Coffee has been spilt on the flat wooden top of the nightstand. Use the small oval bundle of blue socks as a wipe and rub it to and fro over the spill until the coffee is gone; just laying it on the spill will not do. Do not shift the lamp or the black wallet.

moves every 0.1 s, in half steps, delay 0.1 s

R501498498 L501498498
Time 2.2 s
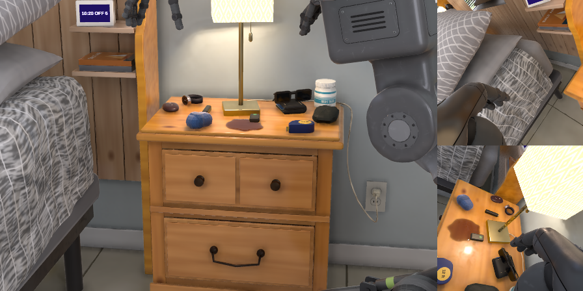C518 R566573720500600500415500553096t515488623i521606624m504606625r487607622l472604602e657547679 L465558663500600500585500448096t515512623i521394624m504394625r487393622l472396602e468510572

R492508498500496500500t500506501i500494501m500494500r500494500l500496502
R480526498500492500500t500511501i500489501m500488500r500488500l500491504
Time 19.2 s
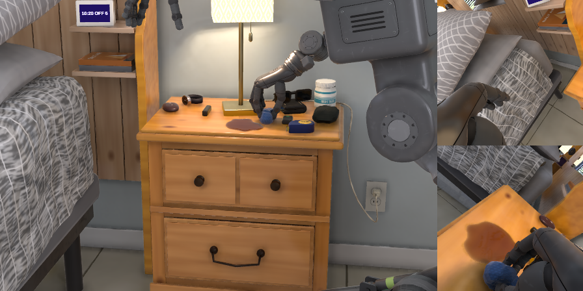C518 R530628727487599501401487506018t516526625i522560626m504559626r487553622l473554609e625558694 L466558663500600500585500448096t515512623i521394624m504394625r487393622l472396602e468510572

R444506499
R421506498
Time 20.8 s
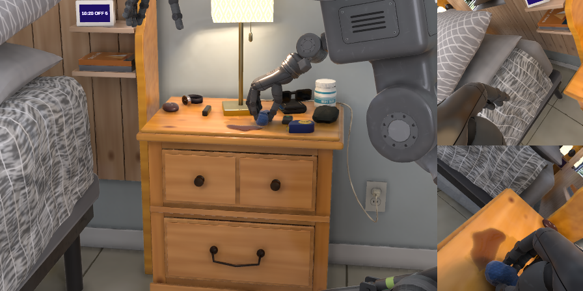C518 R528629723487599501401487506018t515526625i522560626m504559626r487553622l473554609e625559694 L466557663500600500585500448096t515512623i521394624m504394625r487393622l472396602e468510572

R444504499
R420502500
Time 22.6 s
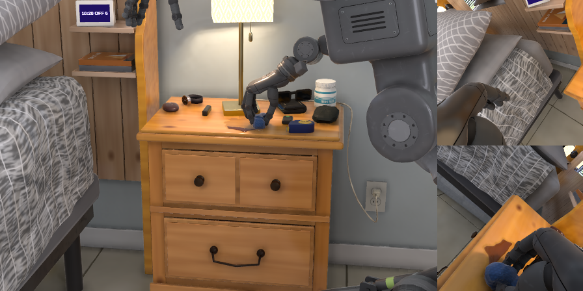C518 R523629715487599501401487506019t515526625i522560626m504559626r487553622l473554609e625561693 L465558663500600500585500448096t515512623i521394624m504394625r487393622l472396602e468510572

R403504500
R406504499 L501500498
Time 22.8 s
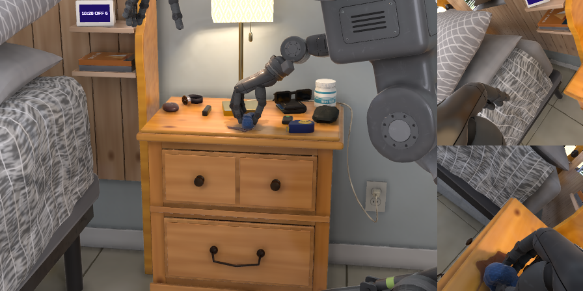C518 R514629716488599501401488506019t515525625i522559626m504558626r487553622l473554609e618565693 L466557663500600500585500448096t515512623i521394624m504394625r487393622l472396602e468510572

R425502499
R453504497
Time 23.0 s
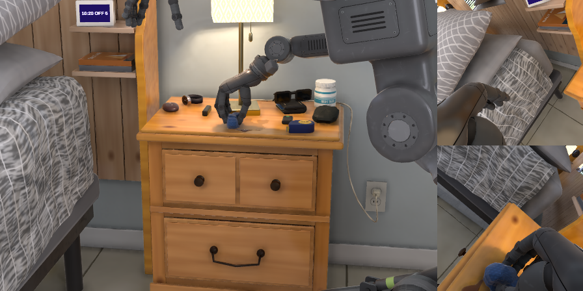C518 R504629716488599501401488506019t515525625i522559626m504558626r487553622l473554609e608568692 L465558663500600500585500448096t515512623i521394624m504394625r487393622l472396602e468510572

R488504492
R521504486
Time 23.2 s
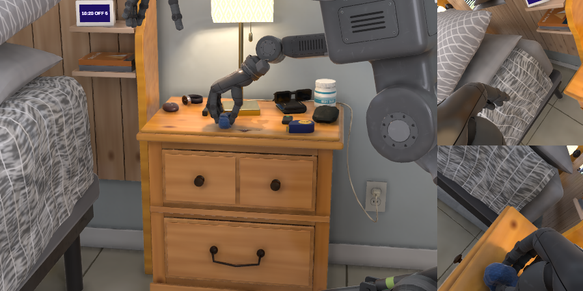C518 R501629716488599501401488506019t515525625i522559626m504558626r487553622l473554609e603569692 L466558663500600500585500448096t515512623i521394624m504394625r487393622l472396602e468510572

R556504476e560486504
R580504467
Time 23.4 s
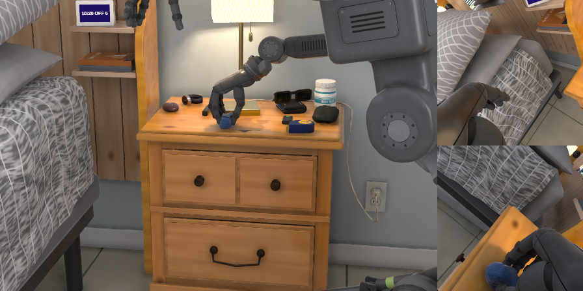C518 R503628715487599501401487506019t515526625i522559626m504559626r487553622l473554609e605569692 L466558663500600500585500448096t515512623i521394624m504394625r487393622l472396602e468510572

R592504462
R589504464 L499498496
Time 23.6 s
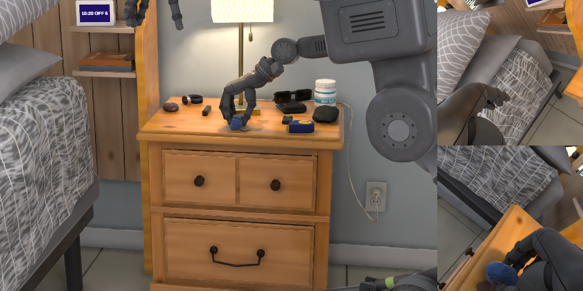C518 R512629711487599501401487506018t515526625i522560626m504559626r487553622l473554609e613567692 L466558663500600500585500448096t515512623i521394624m504394625r487393622l472396602e468510572

R572504471 L499498497
R548504480
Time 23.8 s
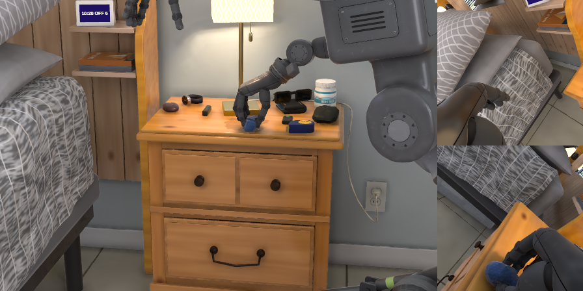C518 R521629708487599501401487506018t515526625i522560626m504559626r487553622l473554609e622563692 L466558663500600500585500448096t515512623i521394624m504394625r487393622l472396602e468510572

R514506490
R482504498
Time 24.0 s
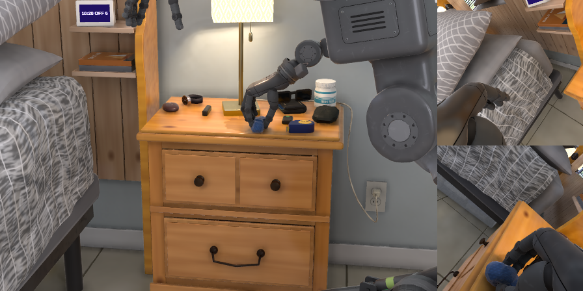C518 R524629707487599501401487506018t515526625i522560626m504559626r487553622l473554609e627561692 L465558663500600500585500448096t515512623i521394624m504394625r487393622l472396602e468510572

R450504505
R428502508
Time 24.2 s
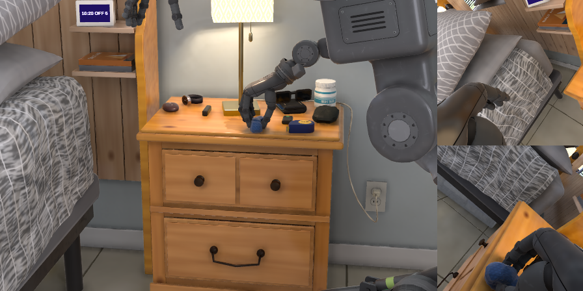C518 R521629707487599501401487506019t515526625i522560626m504559626r487553622l473554609e625562692 L466558663500600500585500448096t515512623i521394624m504394625r487393622l472396602e468510572

R417504511
R417504511
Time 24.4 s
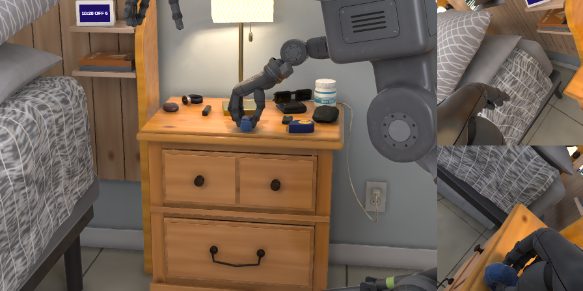C518 R513629709488599501401488506019t515525625i522559626m504558626r487553622l473554609e619566692 L466558663500600500585500448096t515512623i521394624m504394625r487393622l472396602e468510572

R432502508 L501498498
R455502504
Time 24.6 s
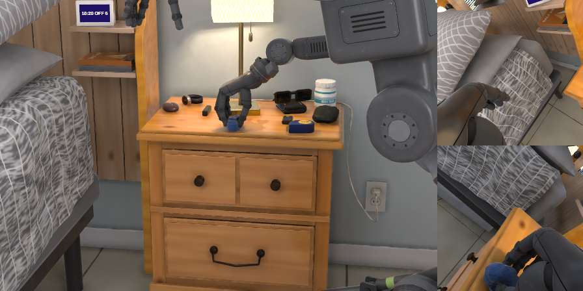C518 R505629710488599501401488506019t515525625i522559626m504558626r487553622l473554609e610569691 L465558663500600500585500448096t515512623i521394624m504394625r487393622l472396602e468510572

R477504501
hold
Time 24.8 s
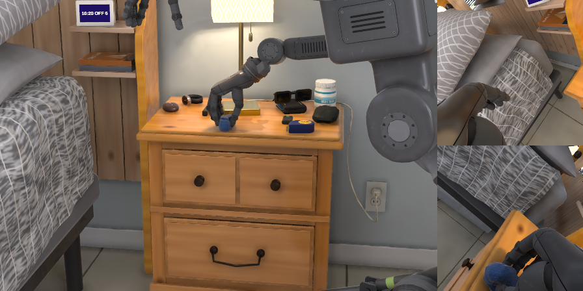C518 R501628711488599501401488506019t515525625i522559626m504558626r487553622l473554609e605570691 L465558663500600500585500448096t515512623i521394624m504394625r487393622l472396602e468510572

hold
hold
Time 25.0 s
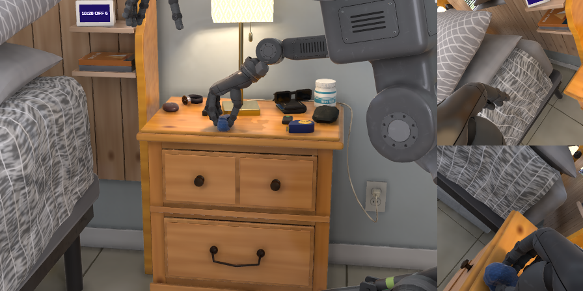C518 R500629711488599501401488506019t515525625i522559626m504558626r487553622l473554609e604570691 L466557663500600500585500448096t515512623i521394624m504394625r487393622l472396602e468510572

R496484501
R489466501500502500500
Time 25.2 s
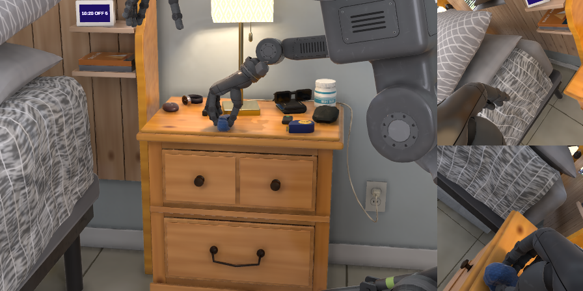C518 R500628711488599501401488506019t515525625i522559626m504558626r487553622l473554609e604570691 L466557663500600500585500448096t515512623i521394624m504394625r487393622l472396602e468510572

R480462504500512500500
R477470505499522497500
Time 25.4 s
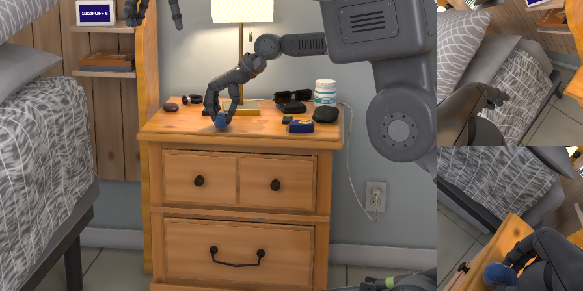C518 R499625711488599501401488508018t515526625i522559626m504558626r487553622l473554609e604569692 L465558663500600500585500448096t515512623i521394624m504394625r487393622l472396602e468510572

R478484503497530495500
R482490505499534496500 L499498496
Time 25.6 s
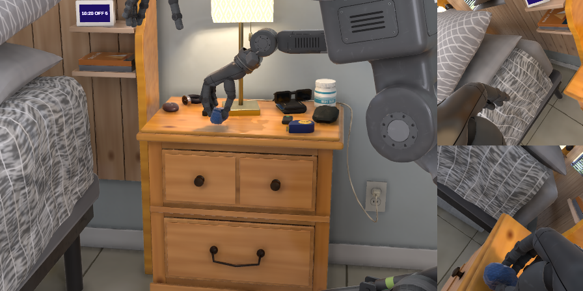C518 R496622712490599501402490517018t515526625i522559626m504558626r487553622l473554609e602570691 L466558663500600500585500448096t515512623i521394624m504394625r487393622l472396602e468509572

R482494505499536496500
R482494505497536495500
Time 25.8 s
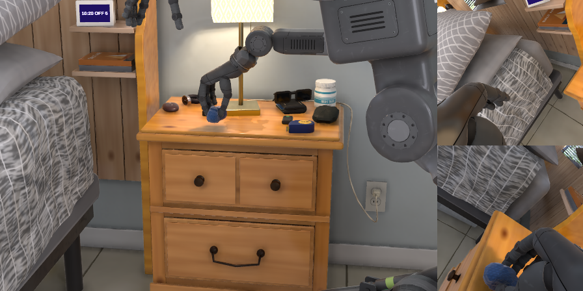C518 R494622713491600501405491529018t515526625i522559626m504558626r487553622l473554609e599571690 L465557663500600500585500448096t515512623i521394624m504394625r487393622l472396602e468509572

R482496505497538495500
R482496505500538494500
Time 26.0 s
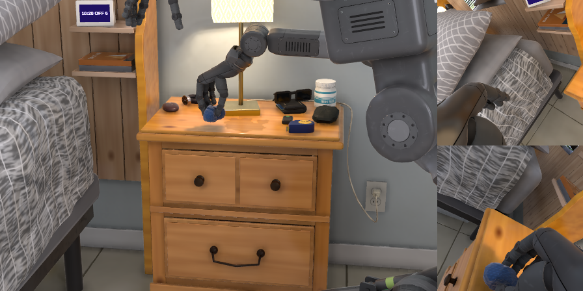C518 R493622713493600501409494542018t515526625i522559626m504558626r487553622l473554609e596574688 L465557663500600500585500448096t515512623i521394624m504394625r487393622l472396602e468509572

R482500503500536494500
R482500503497534495500
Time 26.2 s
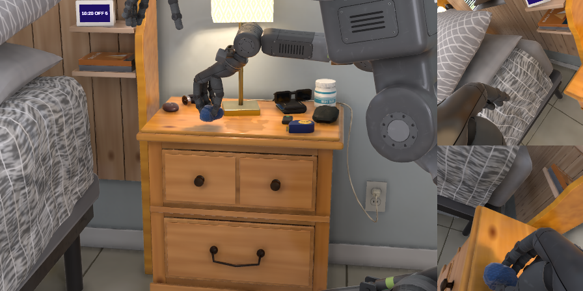C518 R491622714496600501416496554018t515526625i522559626m504558626r487553622l473554609e592575686 L465557663500600500585500448096t515512623i521394624m504394625r487393622l472396602e468509572

R480504504497532495500
R477508505499528496500 L503498499
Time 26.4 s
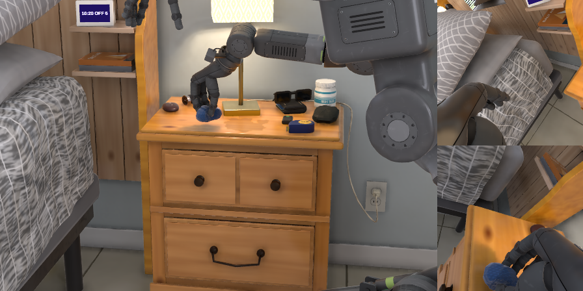C518 R489622714498600500423498564018t515526625i522559626m504558626r487553622l473554609e588577683 L465557663500600500585500448096t515512623i521394624m504394625r487393622l472396602e468509572

R480520504501518496500
R484526503501506498500
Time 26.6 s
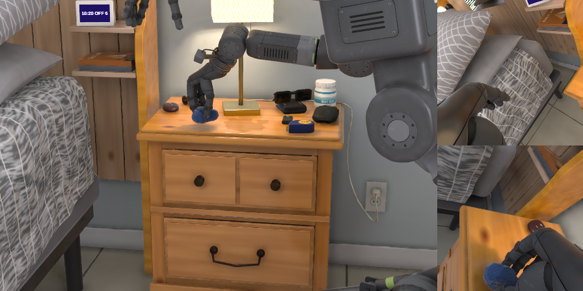C518 R486624715499600500429499571018t515526625i522559626m504558626r487553622l473554609e583578681 L465558663500600500585500448096t515512623i521394624m504394625r487393622l472396602e468509572

R492520499
hold
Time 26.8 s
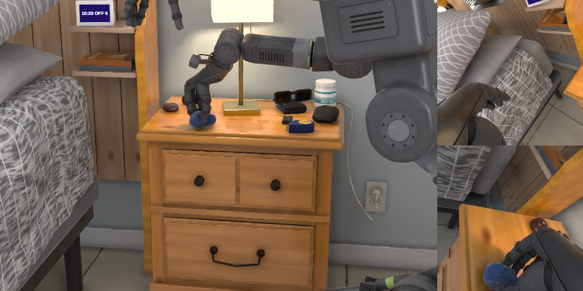C518 R485627716500600500430500572018t515526625i522559626m504558626r487553622l473554609e580578680 L465558663500600500585500448096t515512623i521394624m504394625r487393622l472396602e468509572

hold
hold
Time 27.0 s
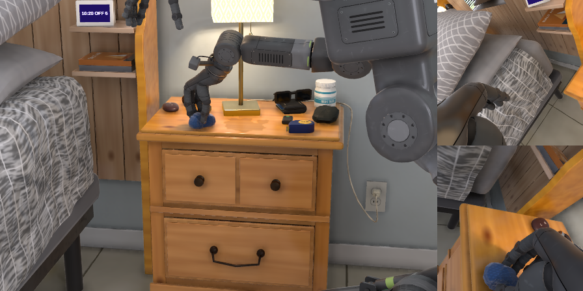C518 R485627716500600500430500571018t515526625i522559626m504558626r487553622l473554609e579578680 L466557663500600500585500448096t515512623i521394624m504394625r487393622l472396602e468509572

hold
Rt500504500i499500500m500501500r500502501l499502501
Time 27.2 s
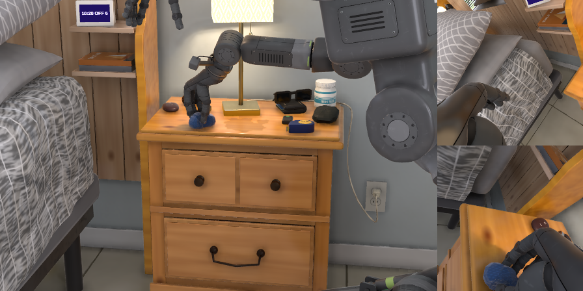C518 R485627716500600500430500571018t515526625i522559626m504558626r487553622l473554609e579578680 L466557663500600500585500448096t515512623i521394624m504394625r487393622l472396602e468509572

Rt499495500i500510501m500511501r499514502l498513502
Rt500486500i500522500m500520500r500525501l498524502
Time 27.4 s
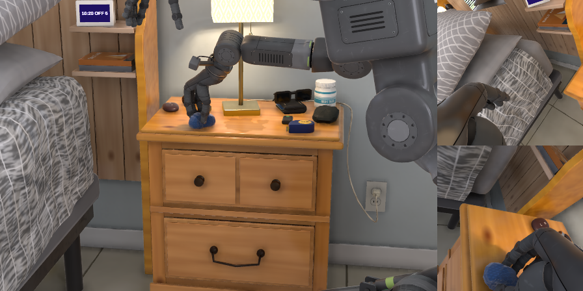C518 R485627716500600500430500571020t515525625i521560626m504560626r487555622l472555610e579578680 L466557663500600500585500448096t515512623i521394624m504394625r487393622l472396602e468509572

Rt500484499i500522499m500523499r501527499l500527499
Rt500487499i500516499m500515499l501518498
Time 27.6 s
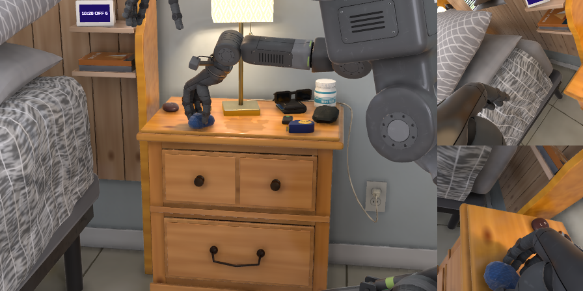C518 R485627716500600500430500571041t515518625i521574627m504573627r487571623l470572612e580578680 L466557663500600500585500448096t515512623i521394624m504394625r487393622l472396602e468509572

Rm500509499r500510498l502511498
Rr500504499l501506499
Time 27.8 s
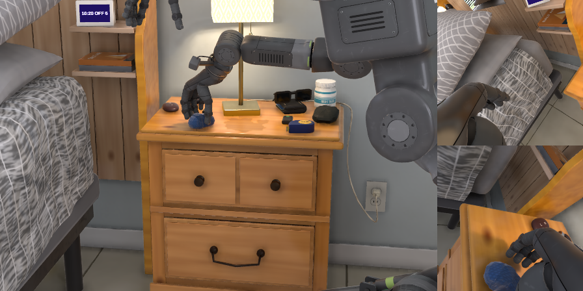C518 R485627716500600500430500571059t515510624i521584626m504583626r488583622l472583610e580578680 L466557663500600500585500448096t515512623i521394624m504394625r487393622l472396602e468509572

hold
hold
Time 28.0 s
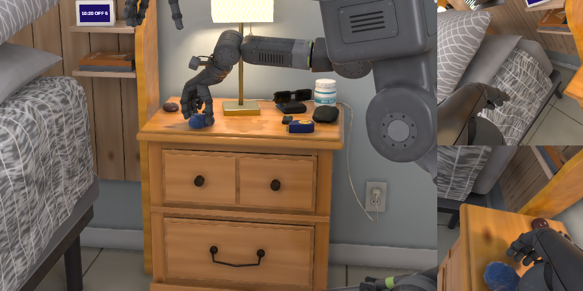C518 R485627716500600500430500571062t515508624i521585626m504585625r487585621l472588610e580578680 L466558663500600500585500448096t515512623i521394624m504394625r487393622l472396602e468509572

hold
R500484500
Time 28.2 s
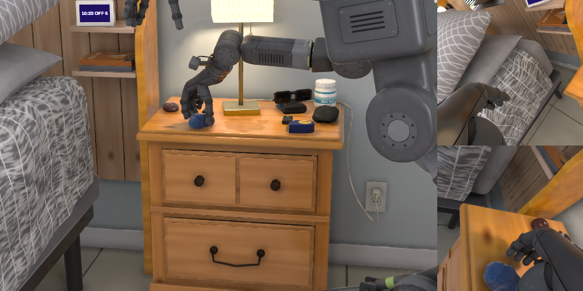C518 R485627716500600500430500571063t515508624i521585626m504586625r488586621l472588609e580578680 L466558663500600500585500448096t515512623i521394624m504394625r487393622l472396602e468509572

R500462500
R511444497500498500500
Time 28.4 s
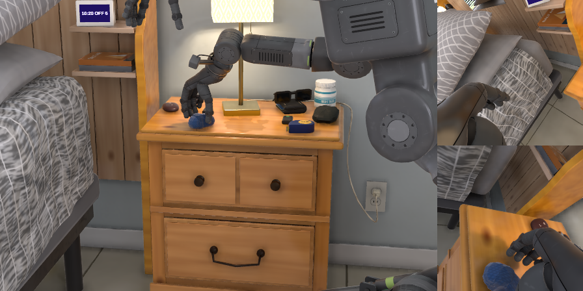C518 R485625716500600500430500571063t515508624i521585626m504586625r488586621l472588609e580578680 L466558663500600500585500448096t515512623i521394624m504394625r487393622l472396602e468509572

R529442495500494500500
R554458494500484500500
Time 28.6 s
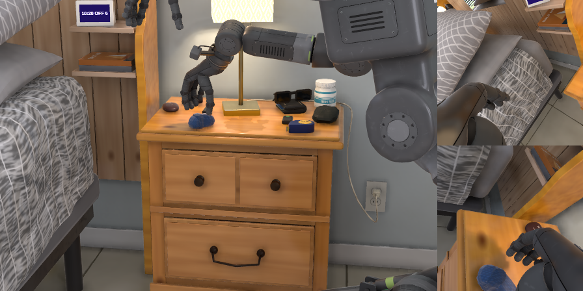C518 R486619715500600500429500571063t515508624i521585626m504586625r488586621l472588609e580577681 L465558663500600500585500448096t515512623i521394624m504394625r487393622l472396602e468509572

R575482490500474500500e587488530
R590498489498468499500
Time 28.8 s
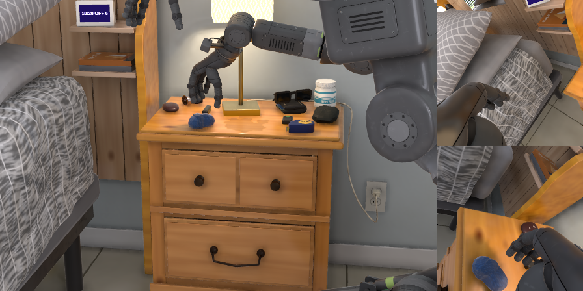C518 R492616715499600500425499566063t515508624i521585626m504586625r488586621l472588609e586576684 L466557663500600500585500448096t515512623i521394624m504394625r487393622l472396602e468509572

R595504491498466499500
R596506495500464500500
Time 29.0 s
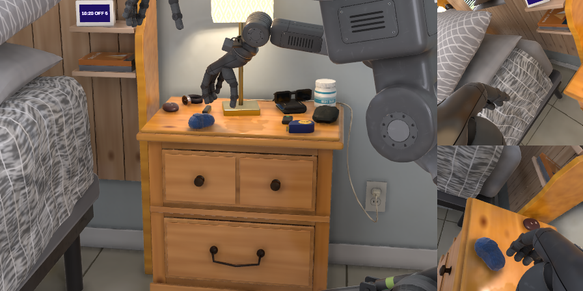C518 R502616714500600500417500556063t515508624i521585626m504586625r488586621l472588609e598575687 L466557663500600500585500448096t515512623i521394624m504394625r487393622l472396602e468509572

R596508501500462500500
R598510508498462499500
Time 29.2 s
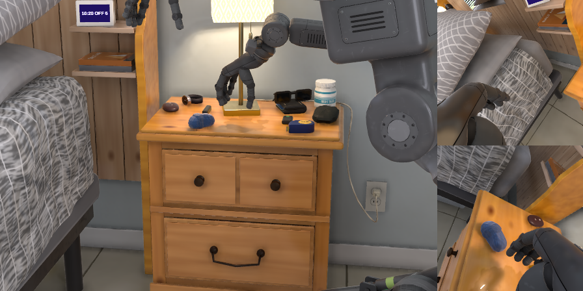C518 R512617714499600501411499545063t515508624i521585626m504586625r488586621l472588609e609571689 L466557663500600500585500448096t515512623i521394624m504394625r487393622l472396602e468509572

R605512519498466499500
R607514528500468500500
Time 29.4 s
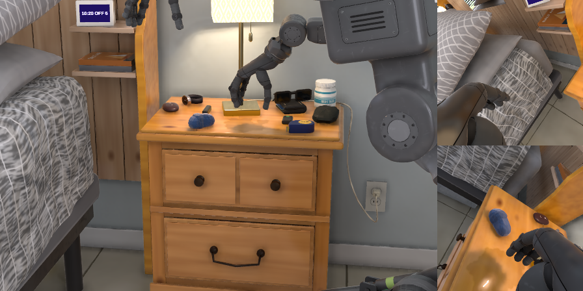C518 R523618715500600500405500532063t515508624i521585626m504586625r488586621l472588609e620565692 L466557663500600500585500448096t515512623i521394624m504394625r487393622l472396602e468509572

R604516536500470500500
R588514534498476499500
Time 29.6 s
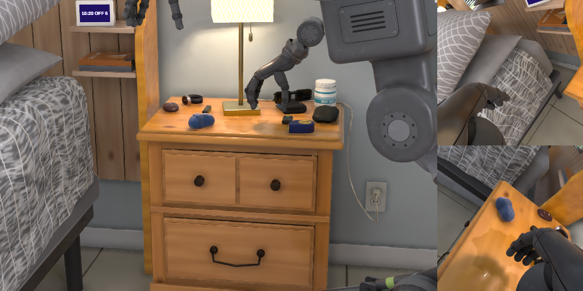C518 R534620718499600500402499521063t515508624i521585626m504586625r488586621l472588609e629556694 L466557663500600500585500448096t515512623i521394624m504394625r487393622l472396602e468509572

R565510527498482499500
R541506517500486500500
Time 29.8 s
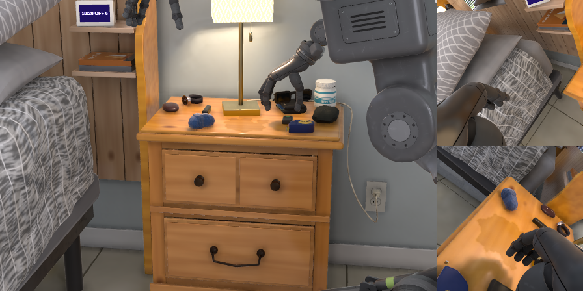C518 R542622722500600500401500513063t515508624i521585626m504586625r488586621l472588609e635548696 L466557663500600500585500448096t515512623i521394624m504394625r487393622l472396602e468509572

hold
hold
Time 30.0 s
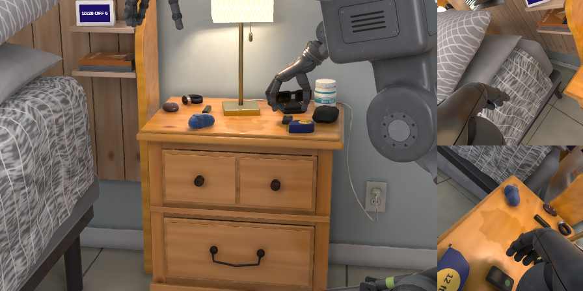C518 R546622724499600500400499509063t515508624i521585626m504586625r488586621l472588609e637545696 L466558663500600500585500448096t515512623i521394624m504394625r487393622l472396602e468510572

hold
hold
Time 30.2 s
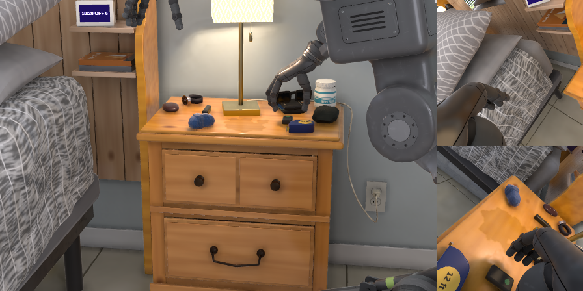C518 R546622724499600500400499509063t515508624i521585626m504586625r488586621l472588609e637545696 L466558663500600500585500448096t515512623i521394624m504394625r487393622l472396602e468510572

R498510499500506500500t500504500i500498500m500497500r500497500l500498500
R496520499500510500500t500510500i500492500m500491500r500491500l500492500
